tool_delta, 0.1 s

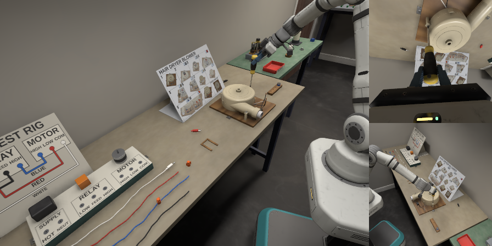R 328 463 1023, -60 77 22, -34 0 -94, 33. Base. Camera 701, -5 64 77, 100 8 0

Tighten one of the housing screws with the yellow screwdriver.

R501500501500518500494 B500500500
